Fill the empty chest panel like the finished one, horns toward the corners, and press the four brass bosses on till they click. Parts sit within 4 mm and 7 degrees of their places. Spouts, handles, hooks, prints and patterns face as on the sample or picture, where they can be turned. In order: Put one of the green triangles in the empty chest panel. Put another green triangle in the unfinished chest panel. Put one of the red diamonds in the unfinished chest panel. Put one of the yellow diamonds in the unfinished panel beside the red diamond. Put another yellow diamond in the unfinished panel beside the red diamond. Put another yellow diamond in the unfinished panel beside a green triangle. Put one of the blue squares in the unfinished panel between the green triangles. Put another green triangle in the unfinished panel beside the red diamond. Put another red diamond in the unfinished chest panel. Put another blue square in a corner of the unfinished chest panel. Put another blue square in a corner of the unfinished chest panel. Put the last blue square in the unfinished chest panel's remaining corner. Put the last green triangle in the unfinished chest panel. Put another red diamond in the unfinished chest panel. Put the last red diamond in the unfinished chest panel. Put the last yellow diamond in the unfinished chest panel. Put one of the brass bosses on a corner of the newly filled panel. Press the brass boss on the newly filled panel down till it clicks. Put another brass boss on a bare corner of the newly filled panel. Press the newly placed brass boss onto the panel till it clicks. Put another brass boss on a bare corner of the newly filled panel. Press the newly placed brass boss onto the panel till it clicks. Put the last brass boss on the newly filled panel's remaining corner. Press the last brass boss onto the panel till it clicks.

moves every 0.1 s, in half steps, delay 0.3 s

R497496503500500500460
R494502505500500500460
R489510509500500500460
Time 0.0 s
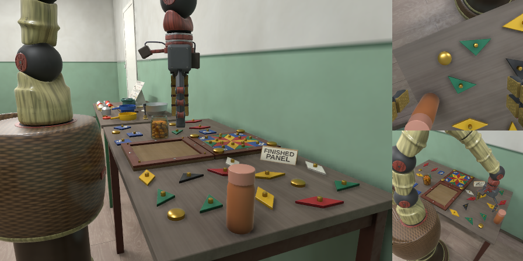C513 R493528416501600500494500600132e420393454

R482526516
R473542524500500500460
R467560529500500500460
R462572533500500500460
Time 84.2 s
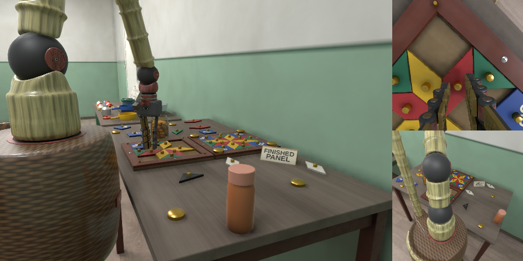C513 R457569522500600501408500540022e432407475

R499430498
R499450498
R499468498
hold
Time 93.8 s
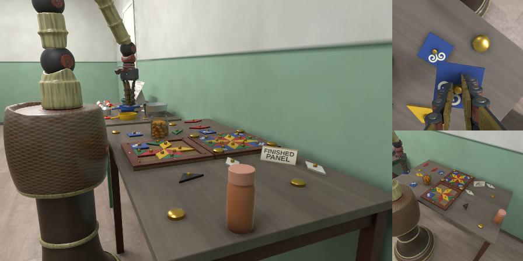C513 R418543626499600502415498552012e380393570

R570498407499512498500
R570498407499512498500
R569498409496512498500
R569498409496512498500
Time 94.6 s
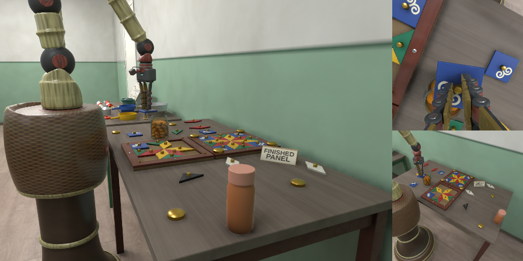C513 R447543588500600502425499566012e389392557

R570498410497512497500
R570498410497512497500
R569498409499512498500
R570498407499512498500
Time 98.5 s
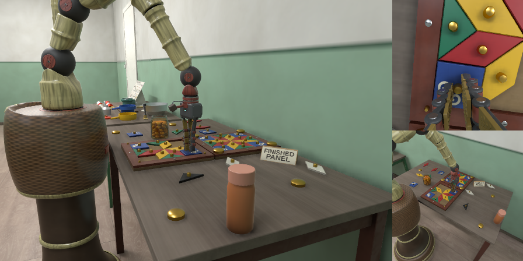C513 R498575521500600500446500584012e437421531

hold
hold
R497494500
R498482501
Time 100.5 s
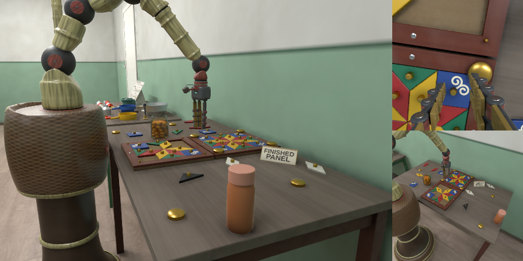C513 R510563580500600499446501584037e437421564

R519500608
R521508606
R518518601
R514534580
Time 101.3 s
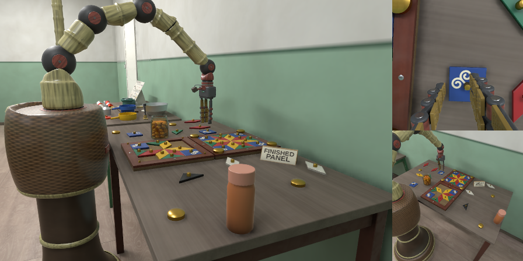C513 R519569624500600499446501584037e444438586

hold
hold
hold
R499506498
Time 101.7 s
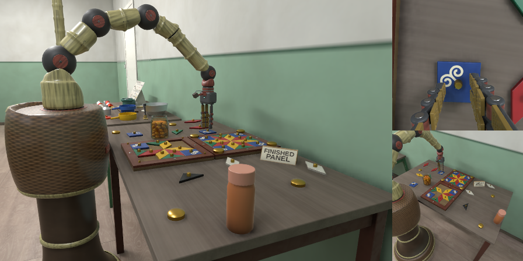C513 R520575626500600500446500584037e445440587

R497514500502500499481
R497516500
R499510498
hold
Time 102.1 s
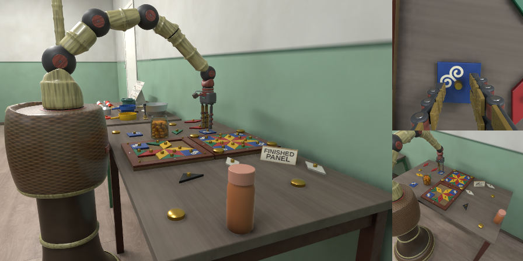C513 R519577626500600500446500584037e445442587

R497498497
R499496498500500500476
hold
hold
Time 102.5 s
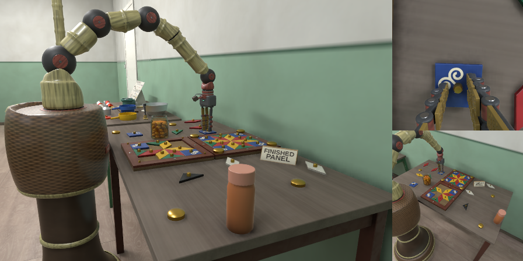C513 R520578626501600500446500584018e446443587

hold
R497494497
R497482497
R496464495
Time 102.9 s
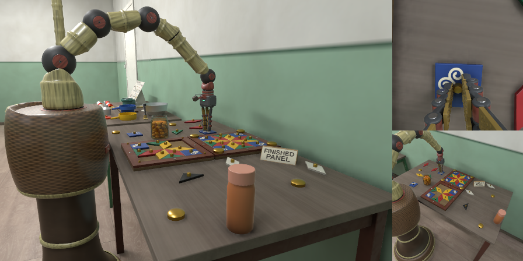C513 R520578626501600500446500584013e446443588

R491438487
R484422472
R471426445
R459442419500502503500
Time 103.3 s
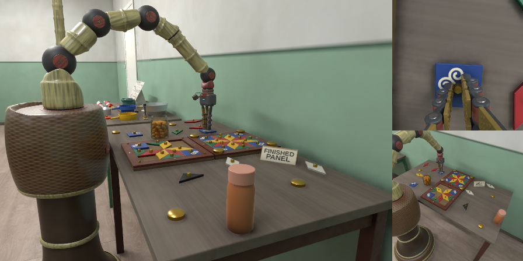C513 R519572625501600500446500584012e444438586

R452464402500504503500
R450478400
R448492397498502501500
R448496397498504501500
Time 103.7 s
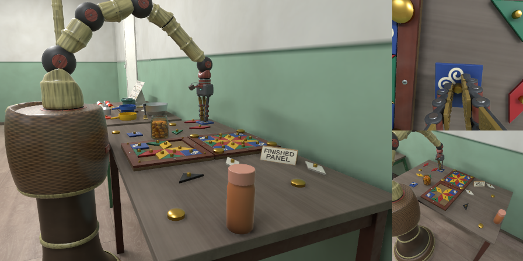C513 R512560611501600501447500585012e436424577

R446498398
R446496398498502501500
R448496397497502500500
R448496397
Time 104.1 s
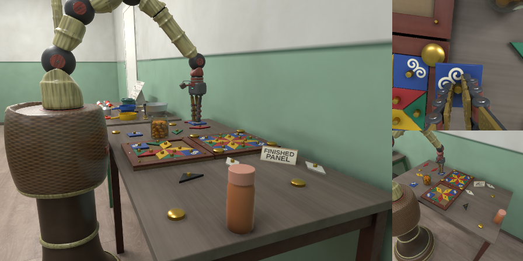C513 R501560590501600501449499586012e430415566

R448496397498504501500
R448498397
R448498397
R446498398498502501500
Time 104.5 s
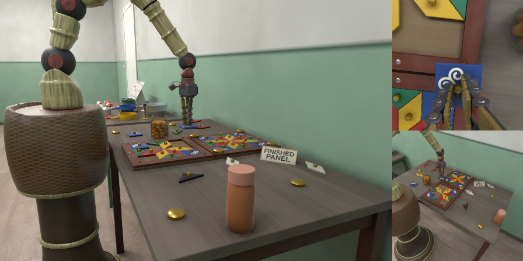C513 R491560571501600501450500586012e424409555

R448496397
R448496397497504500500
R448496397
R448498397498504501500
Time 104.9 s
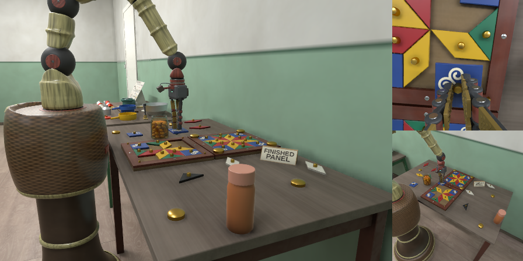C513 R479560548501600501452499587012e418405545

R451498397
R449502399498502501500
R449512401497502500500
R453524406497504500500
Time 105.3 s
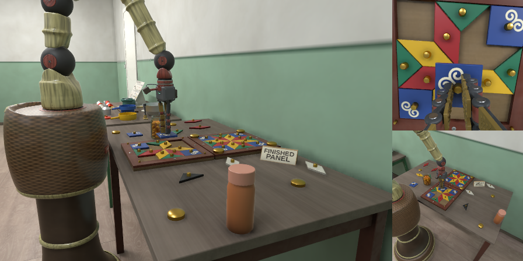C513 R469560529501600501454500589012e412402535

R461538425
R475548447
R486544475
R496530493
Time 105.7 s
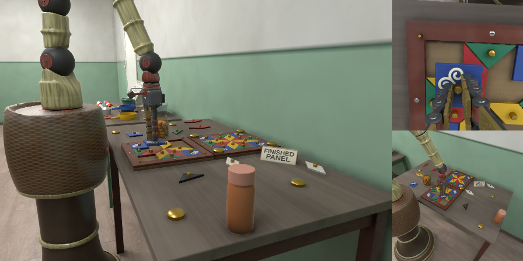C513 R458565508501600501455500590012e410404525

R497514500
hold
hold
R500496500
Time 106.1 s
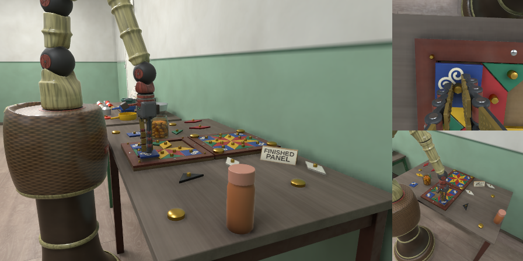C513 R457572505500600500455500590012e415408521

hold
hold
R500498503
hold
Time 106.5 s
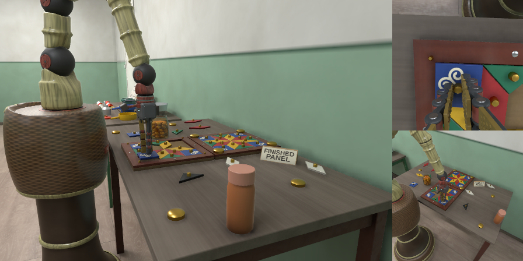C513 R457572504501600500455501590012e415408521

hold
hold
R500500500500498500500
R500504500500496500500
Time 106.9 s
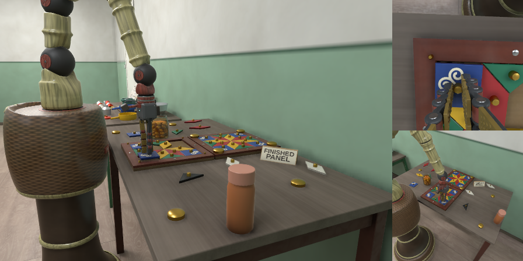C513 R457572505501600500455501590012e415409521

R497508500
R497510500
R497510500
R498508501500500500510
R498504501
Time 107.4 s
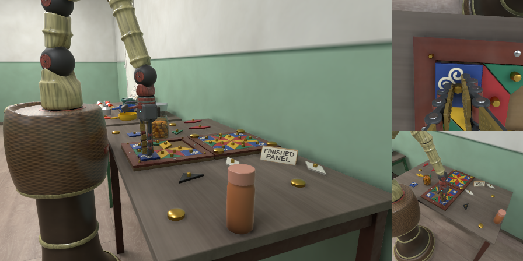C513 R457574505500600500454500589012e416410521

hold
hold
hold
hold
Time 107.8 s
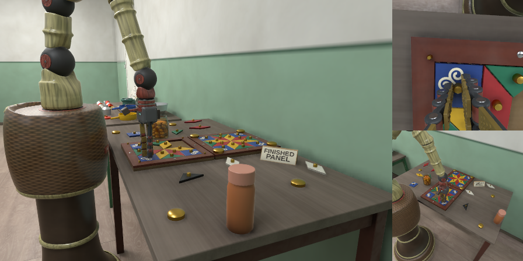C513 R457576505500600500454500589012e417411520

hold
hold
R496494501
R497484500
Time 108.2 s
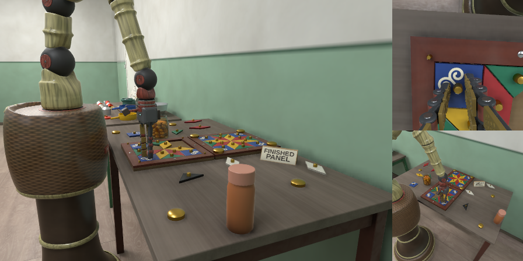C513 R457576505500600500454500589022e417411520

R497468505500500500514
R490450522
R483442544
R473450573
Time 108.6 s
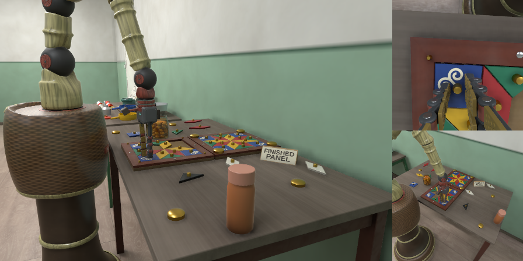C513 R457574505500600500454500589022e415409521

R465466594
R463482604
R461490605
R461496605
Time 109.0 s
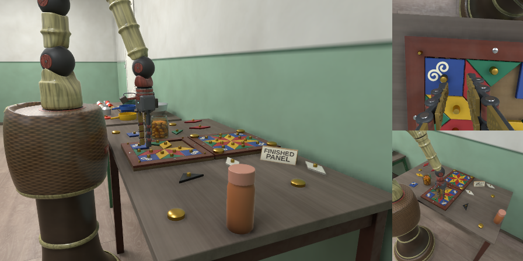C513 R453564516501600499454501589035e406401531

R461498605
R460498603
R460498603
R458498605
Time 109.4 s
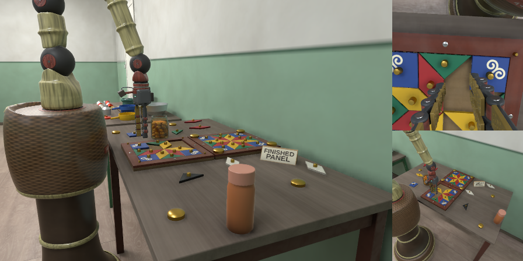C513 R445563541501600499454501589036e401399542

R461498605
R461498605
R461500605
R460500603
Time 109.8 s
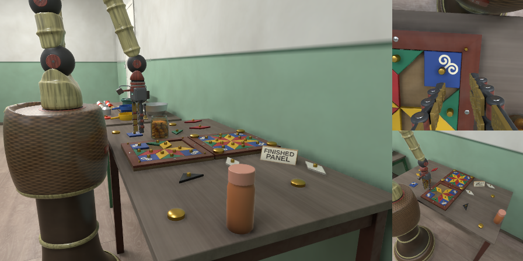C513 R438562560501600499454502589036e396398552

R460498603
R461500605
R463502604
R463512601
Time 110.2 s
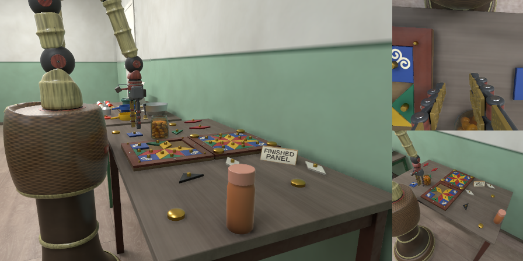C513 R431563582501600499454501589036e393398563

R465524597
R470538576
R479546552
R490542525
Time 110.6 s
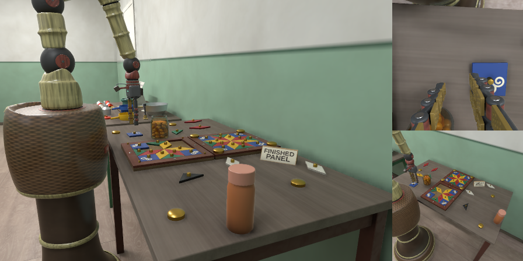C513 R423564604501600499454501589036e392401575

R495530507
R499514498
hold
hold
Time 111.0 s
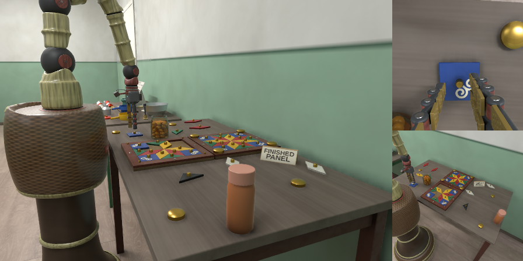C513 R420574614500600500454500589036e395407584

hold
hold
R499498498
R497498497
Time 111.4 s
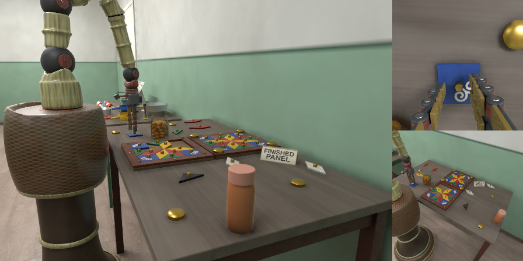C513 R420575613500600500454500589036e396408584

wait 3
R500506500
R501514502500500500482
R500516500
R499512498
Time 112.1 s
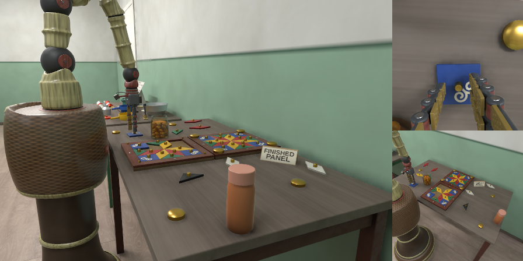C513 R420576614500600500454500589036e396408585

R497506497502500499500
hold
hold
R499496498500500500482
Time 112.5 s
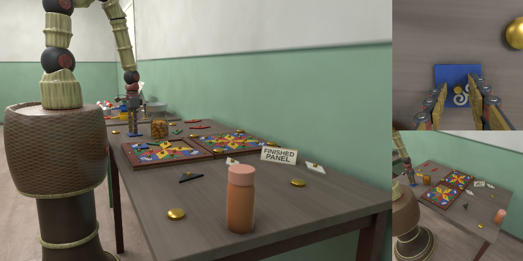C513 R420579614500600501454500589021e398411587

hold
hold
hold
hold
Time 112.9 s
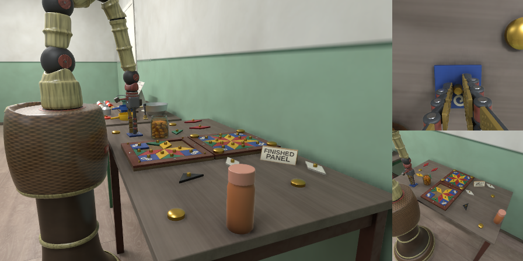C513 R420579614500600501454500589014e398411587

hold
R499494498
R499484498
R499468498
R497442497
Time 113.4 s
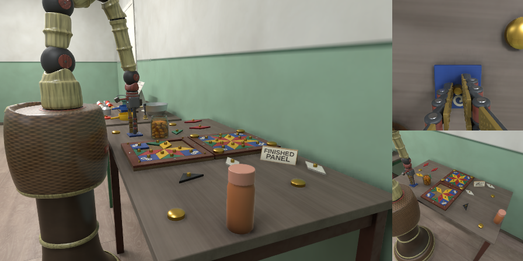C513 R420579614500600501454500589013e398411587

R499420496
R502402496
R506392492
R514390488
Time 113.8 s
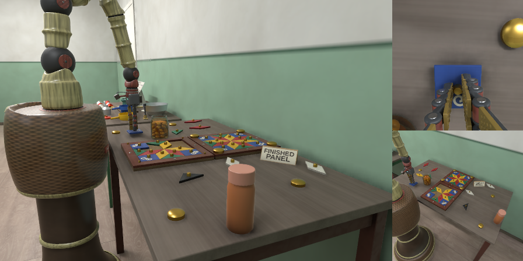C513 R420571614500600501454499589013e392403580

R524398479
R545428461498502501500
R567460442
R579486432497504500500
